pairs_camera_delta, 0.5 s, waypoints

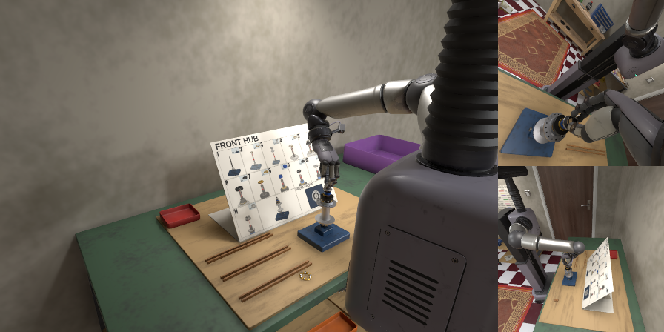R 218 44 859, 1 93 36, 18 36 -92, 9, tips 13 27 104, 20 48 105, 5 49 105, -9 36 47. Base. Camera 549, -1 -93 -37

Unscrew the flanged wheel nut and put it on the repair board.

position x=-22 y=-12 z=-33 rotation rx=+0.1 ry=-3.9 rz=-1.5 grip=-9 thumb thumb_x=+0 thumb_y=+5 thumb_z=-1 index index_x=-1 index_y=-4 index_z=-1 middle middle_x=+0 middle_y=-2 middle_z=-1 ring ring_x=+0 ring_y=-1 ring_z=+1 | base forward=+0 left=+0 turn_left=+0.0
